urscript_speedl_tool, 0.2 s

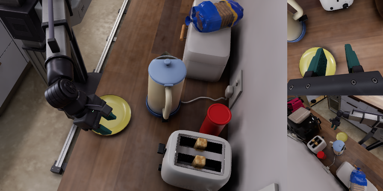R -117 690 323, 59 80 -13, -22 0 -98, 42. Base. Camera 878, 0 85 53, 100 0 0

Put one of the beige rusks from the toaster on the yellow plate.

speedl(in_tool([0.143, -0.007, 0.095, 0.01, 0.06, 0.01]), a=5)
rq_move(142)
set_base([0.000, 0.000, 0.00])
